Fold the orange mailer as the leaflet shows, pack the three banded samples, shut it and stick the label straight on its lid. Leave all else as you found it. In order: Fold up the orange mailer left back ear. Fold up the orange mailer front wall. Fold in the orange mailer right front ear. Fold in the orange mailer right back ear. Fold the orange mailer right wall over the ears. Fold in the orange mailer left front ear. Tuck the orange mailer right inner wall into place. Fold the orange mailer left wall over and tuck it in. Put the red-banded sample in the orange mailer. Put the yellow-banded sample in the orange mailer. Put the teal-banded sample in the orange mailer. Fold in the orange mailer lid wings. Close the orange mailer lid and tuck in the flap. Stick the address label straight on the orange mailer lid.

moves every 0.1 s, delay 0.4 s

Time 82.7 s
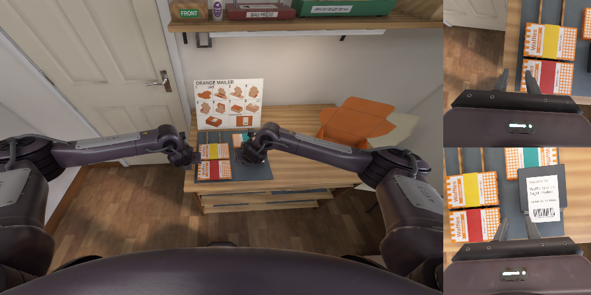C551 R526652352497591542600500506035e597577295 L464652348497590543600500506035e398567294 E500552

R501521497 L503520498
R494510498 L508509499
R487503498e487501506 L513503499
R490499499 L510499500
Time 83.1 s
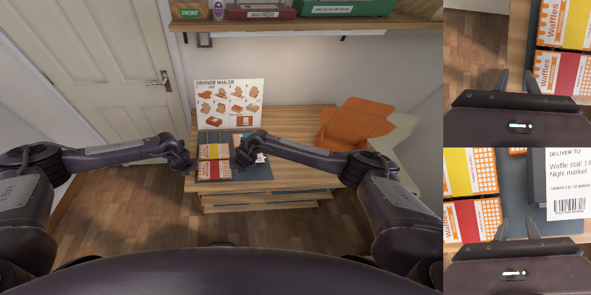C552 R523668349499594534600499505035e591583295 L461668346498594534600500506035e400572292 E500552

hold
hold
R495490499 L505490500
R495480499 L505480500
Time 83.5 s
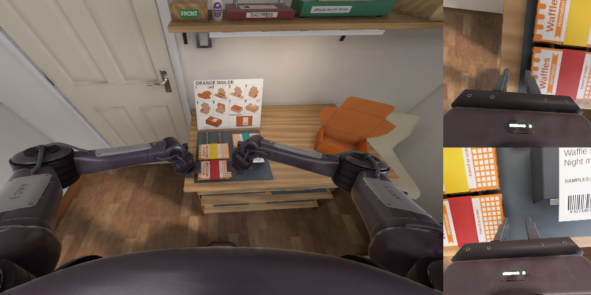C551 R520671350499594534600499505033e588584297 L463671347497594534600501506033e402574295 E500552

R495475498 L505475499
R495475497 L506475498
R495475498 L506475498
R495475499 L506474500
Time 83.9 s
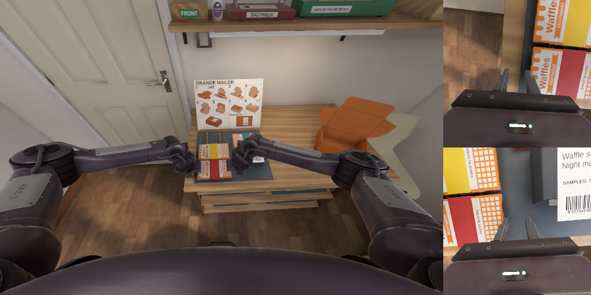C552 R520667350500594534600498505033e588583297 L463667346496594534600501507033e402573294 E500552

R495474501 L505473502e500487504
R497474503500500502500 L508474504500501498500
R509484507499502502500 L519485511500502498500
R519495511499503501500e511493497 L530496517500504498500
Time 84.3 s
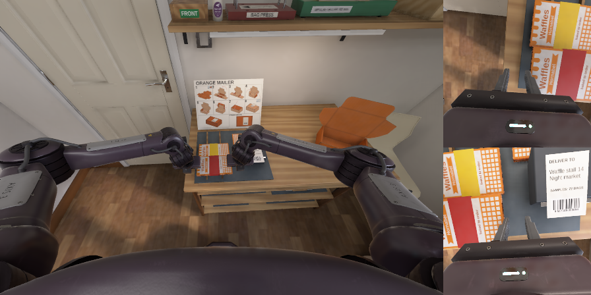C552 R520657350500594534600498505033e589580298 L463657346496594534600502507033e400569295 E500552

R514500508e508495498 L525499513
R503499503500500502500
L506497499
hold
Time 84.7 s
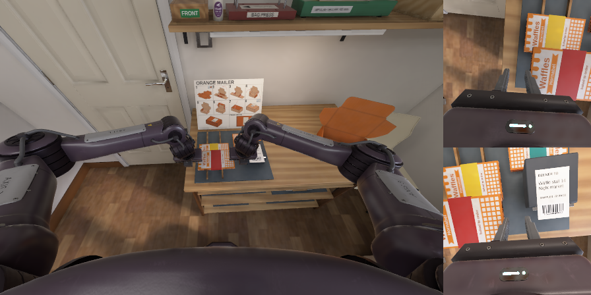C551 R526651353501594533600498502033e592577299 L469651352498594534600501504033e405566299 E500552

hold
hold
L506498500500501499500
hold
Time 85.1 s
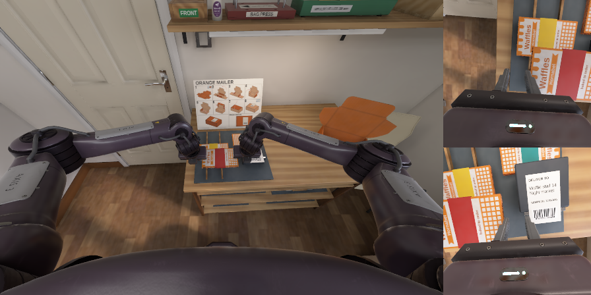C552 R527651354501594533600498501033e592576298 L470651353498594534600501504033e407566299 E500552

R495498498
L505497498
B501499499
B505495495
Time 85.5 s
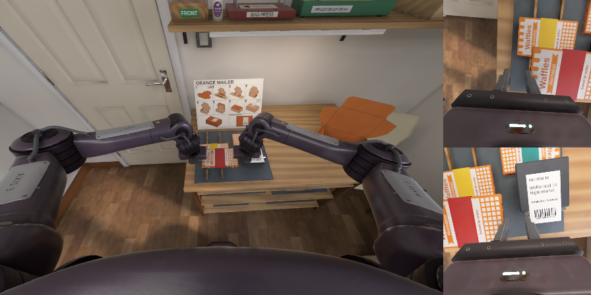C552 R527651354501594533600498501033e592576298 L470651353497594534600502503033e407566300 E500552

B510488490
B516481484
B522474478
B527469473
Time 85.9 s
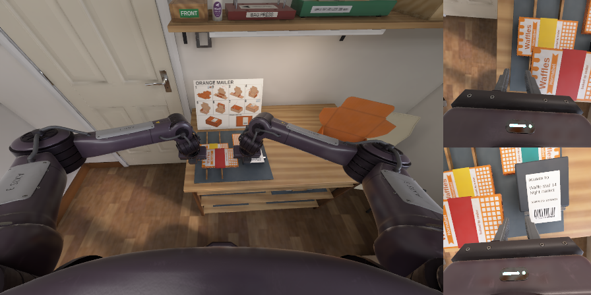C551 R528651354501594533600498501033e593576299 L471651353497594534600501503033e408566300 E500552

B531464469
B534459466
B537455462
B540452459
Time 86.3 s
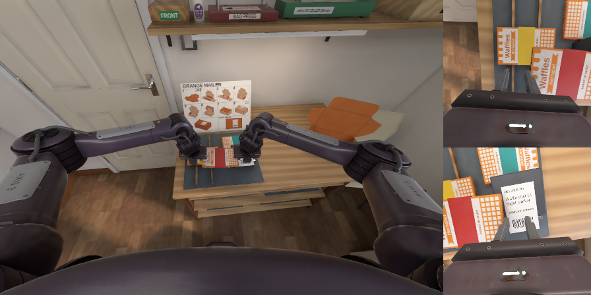C551 R528651355501594533600498501033e593576298 L471651353497594534600502503033e408566300 E500552

B542450457
B543448456
B543447456
B543448456
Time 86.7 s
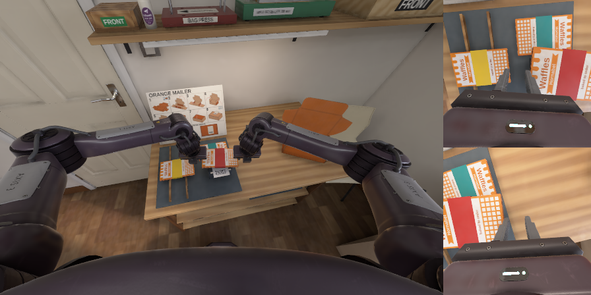C551 R528651354501594533600498501033e593576298 L471651353497594534600502503033e408566300 E500552

B542449457
B540451458
B538454461
B535458464
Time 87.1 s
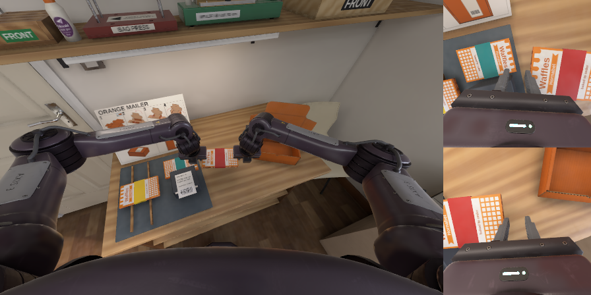C552 R527651354501594533600498501033e592576297 L470651352497594534600502503033e407566299 E500552

B531463468
B527468473
B523474478
B517480483
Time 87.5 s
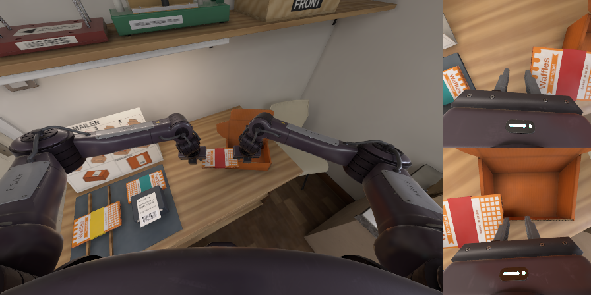C552 R527651354501594533600499501033e592576297 L470651352497594534600502503033e406566299 E500552

B512487488
B506493494
hold
hold
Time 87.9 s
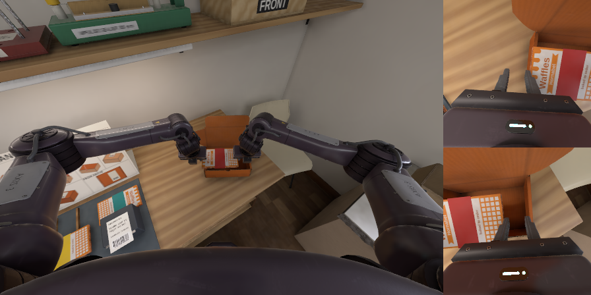C552 R527651353501594533600499501033e591576297 L470651352497594534600502503033e406566299 E500552

hold
hold
hold
hold
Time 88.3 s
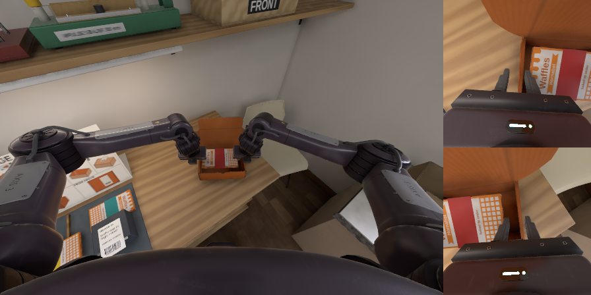C552 R527651354501594533600498502033e592576298 L470651352497594534600502503033e406566299 E500552

hold
hold
R500499509501497502500 L510499506501499498500
R504502519501496502500 L515501513501497498500
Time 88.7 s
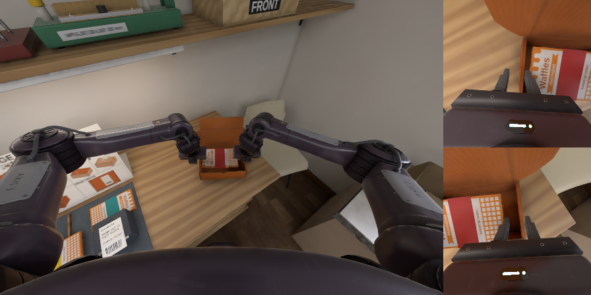C552 R527651354501594533600498501033e592576298 L470651353497594534600502503033e407566299 E500552

R503506515 L513505510
R498511504 L508510503
R494517498 L505517498
R493522497501499501500 L504522497
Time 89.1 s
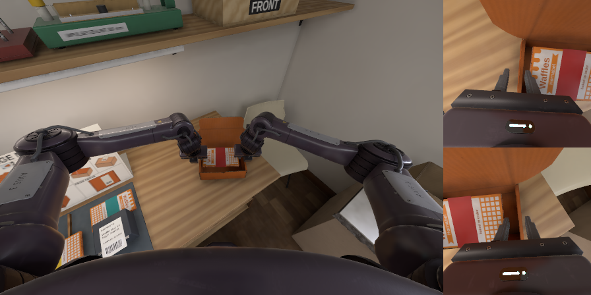C551 R530652359500594534600498504033e593576298 L473652356497594534600501506033e410567302 E500552

R493524498 L503525499
R494525499 L504526499
R495526499500499502500 L505525499e507510500
R495525498 L505524499e509509501
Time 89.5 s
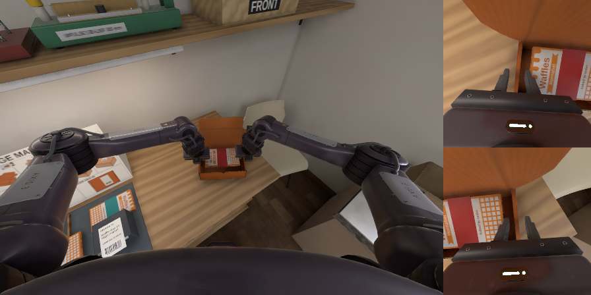C552 R530660360500594534600498505033e592579297 L473660357496594534600502507033e412571301 E500552

R495518497 L505517499
R496510497 L504509498
R500502499 L500503498
R505499499 L496500498
